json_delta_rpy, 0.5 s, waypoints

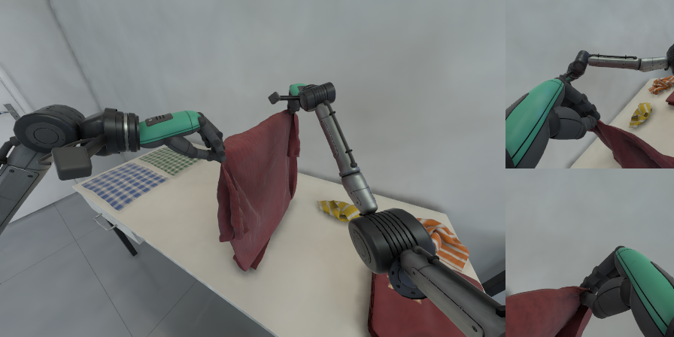R 745 -149 1260, 65 1 -76, 76 0 65, 0, tips 14 34 123, 21 47 125, 3 47 125, -12 47 122, -28 49 109. L 401 64 1253, 30 -52 -80, -40 69 -60, 0, tips 14 -47 123, 23 -51 125, 4 -51 126, -12 -47 122, -27 -49 109. Base. Head 0 32. Camera 102 -9 1421, 83 0 -55, 0 -100 -1

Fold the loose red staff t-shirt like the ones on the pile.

{"right": {"position": {"x": 4.8, "y": 7.5, "z": -3.0}, "rotation": {"roll": -0.4, "pitch": 0.2, "yaw": 0.0}, "thumb": {"thumb_x": 5.1, "thumb_y": 32.5, "thumb_z": -15.6}, "index": {"index_x": -2.3, "index_y": -18.5, "index_z": -9.2}, "middle": {"middle_x": 1.8, "middle_y": -9.3, "middle_z": -5.3}, "ring": {"ring_x": 0.0, "ring_y": 0.2, "ring_z": -0.1}, "little": {"little_x": 0.1, "little_y": 0.7, "little_z": 0.0}}, "left": {"position": {"x": 4.4, "y": 7.8, "z": -2.8}, "rotation": {"roll": -0.7, "pitch": 0.1, "yaw": 0.0}, "thumb": {"thumb_x": 5.5, "thumb_y": -30.1, "thumb_z": -17.6}, "index": {"index_x": -3.5, "index_y": 17.4, "index_z": -8.5}, "middle": {"middle_x": 1.2, "middle_y": 11.4, "middle_z": -6.1}, "ring": {"ring_x": 0.1, "ring_y": -0.2, "ring_z": -0.2}, "little": {"little_x": 0.1, "little_y": 0.0, "little_z": 0.0}}, "base": {"forward": 52.2, "left": 87.9, "turn_left": -0.1}, "head": {"pan": 0.0, "tilt": 0.4}}
